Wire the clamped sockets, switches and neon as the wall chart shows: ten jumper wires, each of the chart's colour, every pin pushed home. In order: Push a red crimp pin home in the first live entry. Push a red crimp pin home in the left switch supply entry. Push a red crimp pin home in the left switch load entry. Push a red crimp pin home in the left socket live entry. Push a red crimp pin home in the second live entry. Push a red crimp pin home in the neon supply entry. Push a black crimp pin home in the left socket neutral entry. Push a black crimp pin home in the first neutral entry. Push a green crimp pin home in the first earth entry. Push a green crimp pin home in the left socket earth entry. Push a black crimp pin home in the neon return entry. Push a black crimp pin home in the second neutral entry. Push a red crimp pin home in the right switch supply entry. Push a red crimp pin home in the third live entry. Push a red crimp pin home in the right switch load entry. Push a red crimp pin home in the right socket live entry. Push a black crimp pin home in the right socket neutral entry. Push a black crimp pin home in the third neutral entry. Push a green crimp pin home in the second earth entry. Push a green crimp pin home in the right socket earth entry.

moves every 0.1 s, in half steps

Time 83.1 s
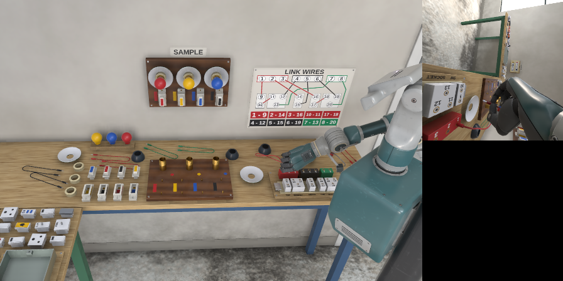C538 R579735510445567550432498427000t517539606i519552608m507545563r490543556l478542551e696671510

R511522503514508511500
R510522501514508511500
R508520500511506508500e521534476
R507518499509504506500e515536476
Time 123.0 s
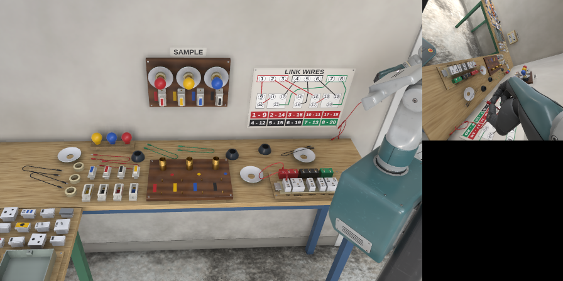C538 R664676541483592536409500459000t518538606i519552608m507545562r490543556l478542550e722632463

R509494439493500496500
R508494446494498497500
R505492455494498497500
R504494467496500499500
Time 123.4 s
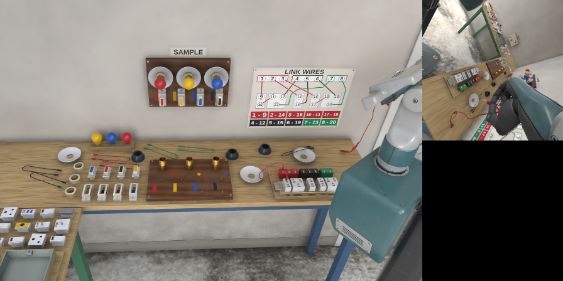C538 R666674531485593532409500458000t518538606i519552608m507545562r490543556l478542550e723629453

R503496477
R500498489497500500500
hold
R497498500
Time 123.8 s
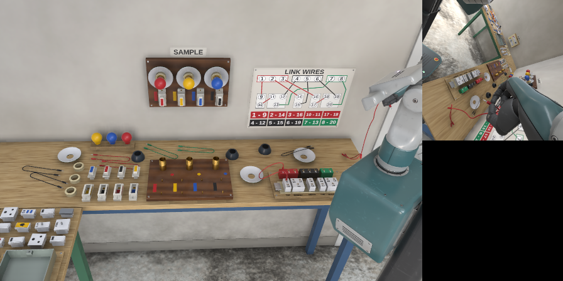C538 R667674529485594531409500458000t518538606i519552608m507545562r490543556l478542550e723629451

hold
hold
hold
hold
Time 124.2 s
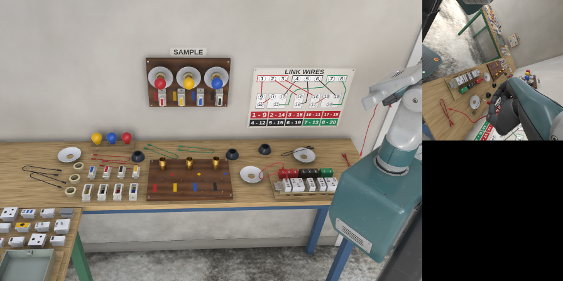C538 R667674529485594531409499458000t518538606i519552608m507545562r490543556l478542550e723629451

hold
hold
R496500501
hold
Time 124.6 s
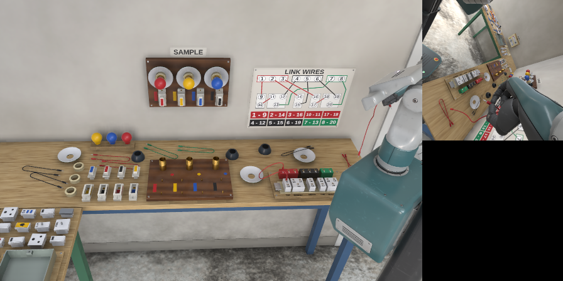C538 R666674529485594531409499458000t518538606i519552608m507545562r490543556l478542550e723629451

hold
hold
R497500497
hold
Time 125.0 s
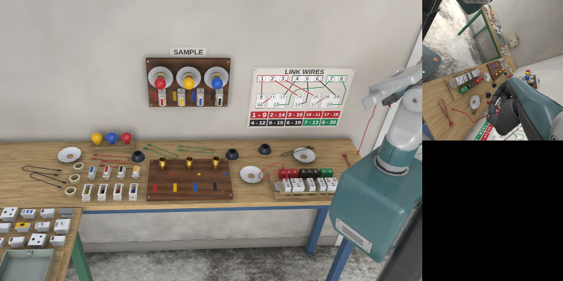C538 R666674529485594531409499458000t518538606i519552608m507545562r490543556l478542550e723629451

hold
hold
hold
hold
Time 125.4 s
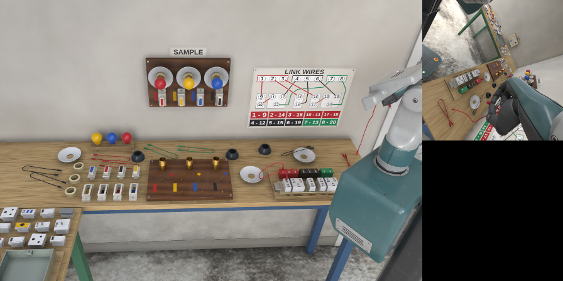C538 R666674529485594531409499458000t518538606i519552608m507545562r490543556l478542550e723629451

hold
hold
hold
hold
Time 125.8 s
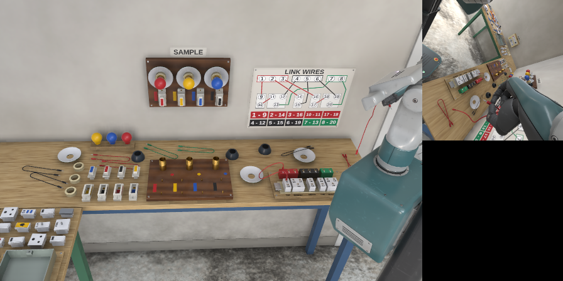C538 R666674529485594531409499458000t518538606i519552608m507545562r490543556l478542550e723629451

hold
hold
hold
hold
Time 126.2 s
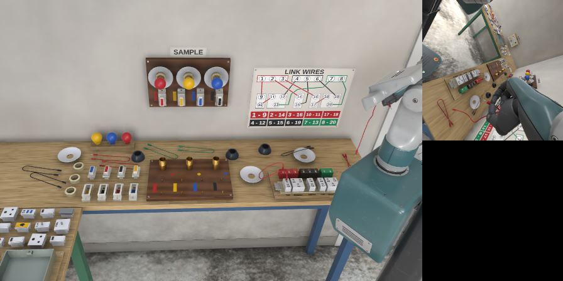C538 R666674529485594531409500458000t518538606i519552608m507545562r490543556l478542550e723629451

hold
hold
hold
hold
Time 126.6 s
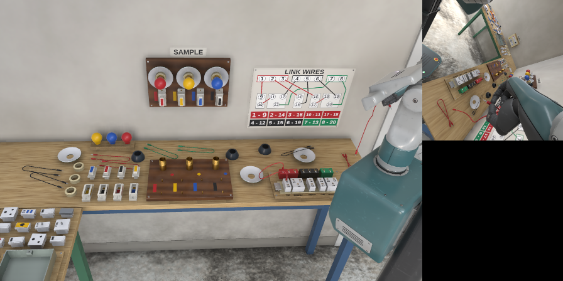C538 R666674529485594531409500458000t518538606i519552608m507545562r490543556l478542550e723629451

hold
hold
hold
hold
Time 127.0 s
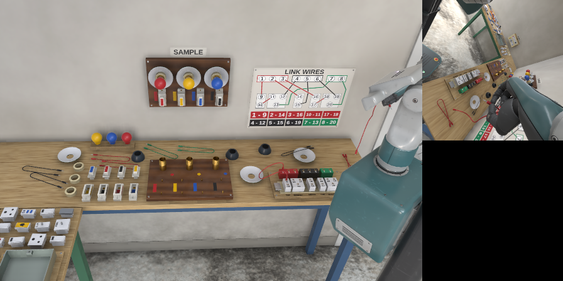C538 R666674529485594531409499458000t518538606i519552608m507545562r490543556l478542550e723629451

hold
hold
hold
hold
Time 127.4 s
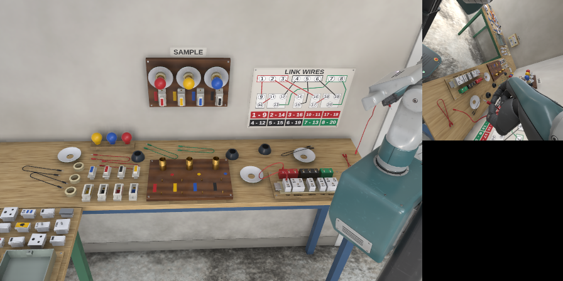C538 R666674529485594531409499458000t518538606i519552608m507545562r490543556l478542550e723629451

hold
hold
hold
hold
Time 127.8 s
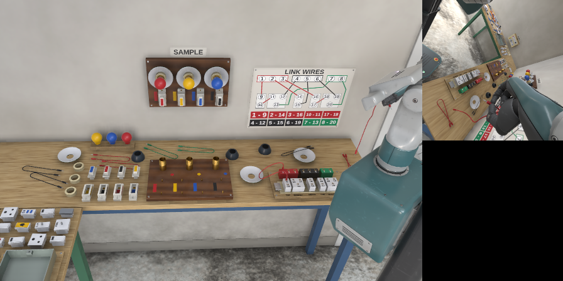C538 R666674529485594531409499458000t518538606i519552608m507545562r490543556l478542550e723629451

hold
hold
hold
hold
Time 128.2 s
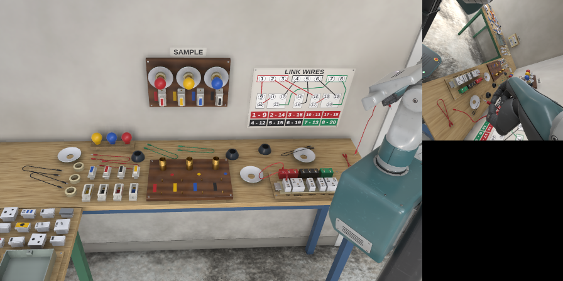C538 R666674529485594531409499458000t518538606i519552608m507545562r490543556l478542550e723629451

hold
hold
hold
hold
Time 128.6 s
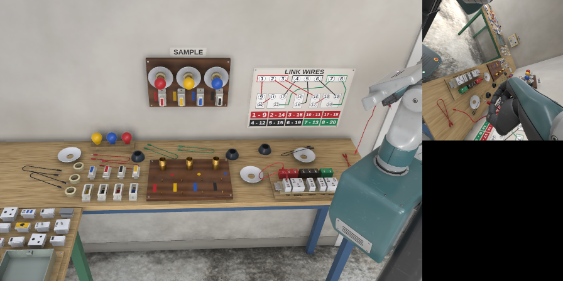C538 R666674529485594531409499458000t518538606i519552608m507545562r490543556l478542550e723629451

hold
hold
hold
hold
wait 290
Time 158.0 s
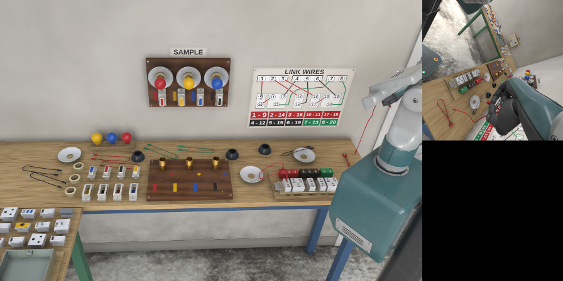C538 R666674529485594531409499458000t518538606i519552608m507545562r490543556l478542550e723629451

R475500503500498500500e502508518
R449500509500496500500e497508537
R421502515499494499500e492504557
R401504521499492499500
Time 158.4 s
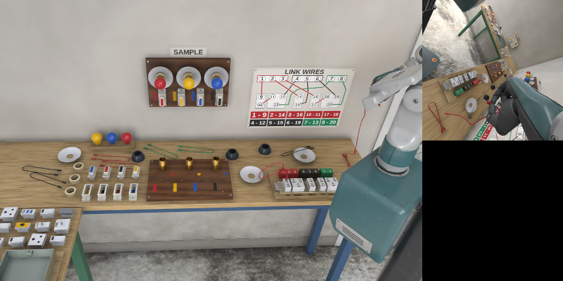C538 R655675531485594530411500455000t518538606i519552608m507545562r490543556l478542550e722629458

R384508523499490499500
R377512525500488500500t502515491i503485490m500500501
R381514523500490500500t502518488i504483487
R388516522500490500500t503521486i505481485
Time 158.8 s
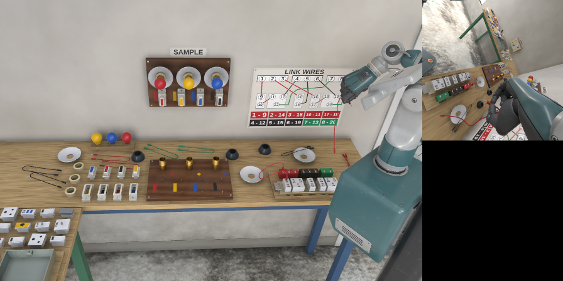C538 R630677536484595527414500449000t517538606i519552608m507545563r490543556l478542550e716632479

R404516518500490500500t504523484i505479483e464560596
R424516515t504525481i506477480e465542572
R438514512501494501500t505527478i507475477e462490544
R439514508500494500500e454448530
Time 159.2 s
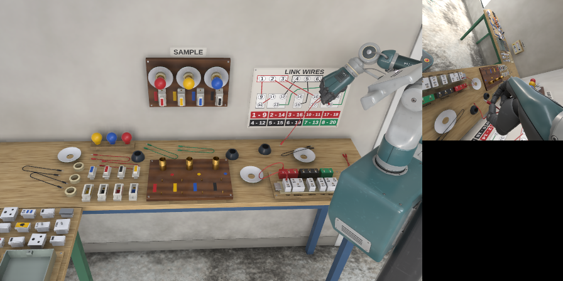C538 R616681540483595526417500445000t518539606i519552608m507545563r490543556l478542550e708637495

R429520509500492500500e432426532
R412532518500492500500e410424540
R400544522500490500500e397448553
R394558522500488500500
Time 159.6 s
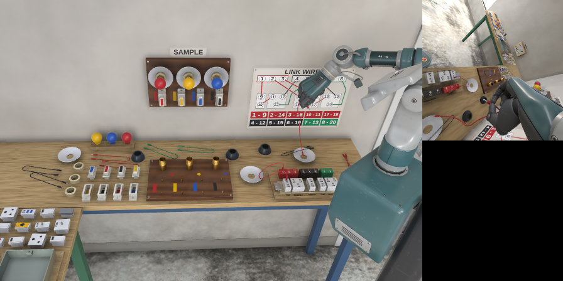C538 R596689544482595524421500439000t518539607i519553608m507545563r490543556l478542550e689622503

R396568523499488501500
R401578521500488503500
R407584512503488503500
R414590499506488506500
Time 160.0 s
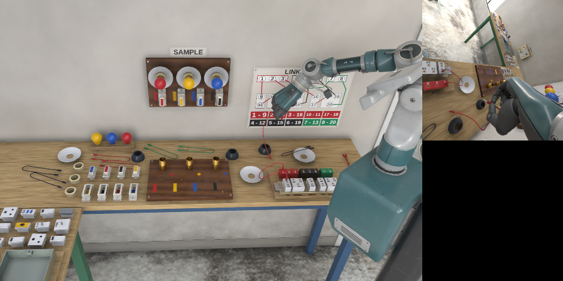C538 R575706548479595522426500433000t518539607i519553608m507545563r490543556l478542550e667625516

R426592478511488511500
R460586444520490520500
R499572412527492527500
R535554391531494531500
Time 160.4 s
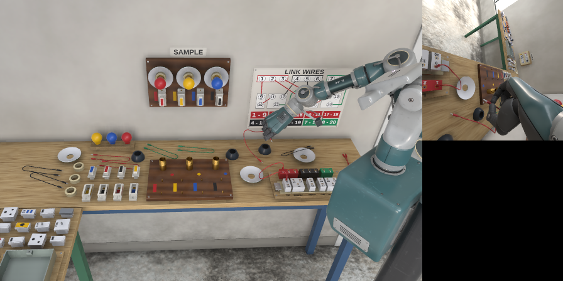C538 R568723536465587534431500428000t518539607i519553608m507545563r490543556l478542550e663634521

R552548385531496534500
R552554388531496534500t504525481i506476480m500500499
R543560402529496531500t503521485i505479484
R531550429520498522500t502518488i504482487m500500498r500501499e549576493
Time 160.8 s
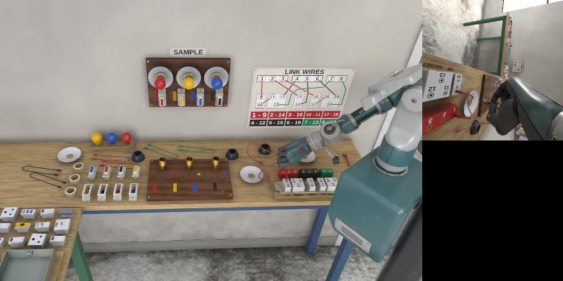C538 R578734514446568550432500426000t518539607i519552609m507545562r490543556l478542550e681647518

R521538453514500517500t502514491i503485490m500500499e510532501
R515532462511498514500e475500511
R512530462510498513500m500500501e446486520
R512528467509498511500t502516490i503484489r500499500e407468529
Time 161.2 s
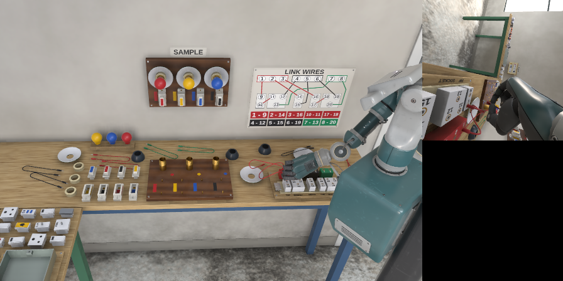C538 R581741507440558555433499426000t517538607i519552609m507545562r490544555l478542550e676649521

R508520477t503519488i504482486e407470523
R504508490503500503500t503520487i504481485e448482510
Rt504523484i505479482e487494502
Rt503519488i504482487r500501500
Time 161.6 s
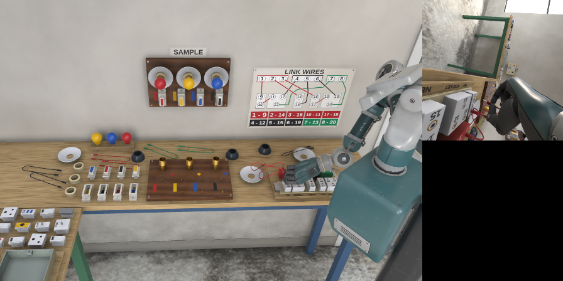C538 R582743505438556555433499426000t517539607i519552609m507545562r490543555l478542550e663645524

R499498499501500499500t502515491i503485490
hold
hold
hold
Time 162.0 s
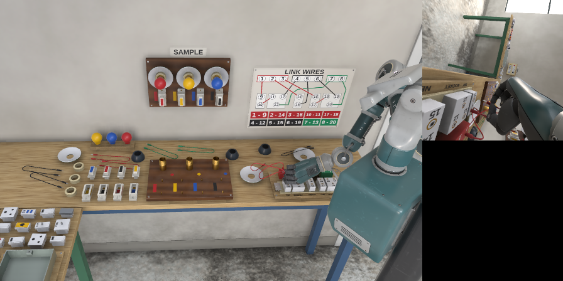C538 R582743506438556555433500426000t517539607i519552609m507545562r490544555l478542550e663645524

hold
hold
hold
R500498494
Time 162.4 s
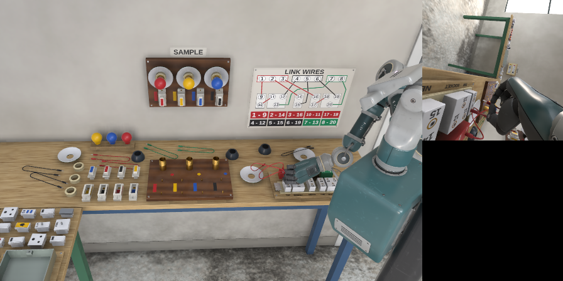C538 R582743506438556556433500426000t517539607i519552609m507545562r490544555l478542550e663645524

hold
hold
R500500497
hold
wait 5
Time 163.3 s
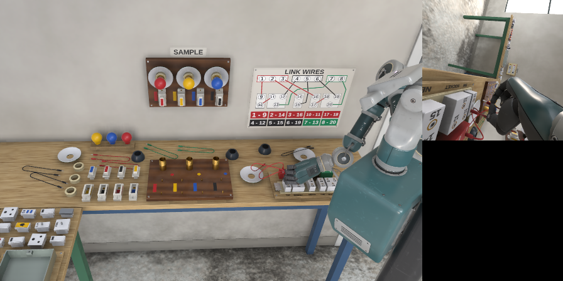C538 R582743505438556555433500426000t517539607i519552609m507545562r490544555l478542550e663645524

hold
hold
hold
hold
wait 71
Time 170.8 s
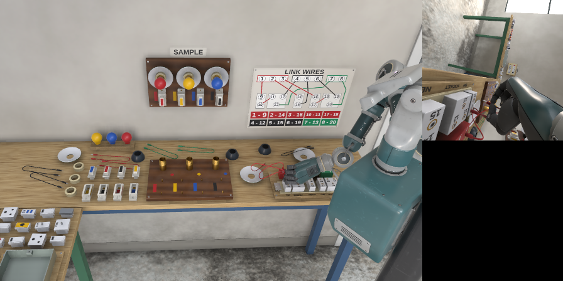C538 R582743505438556555433500426000t517539607i519552609m507545562r490544555l478542550e663645524

hold
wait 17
R500490497
R500480497
R500472497
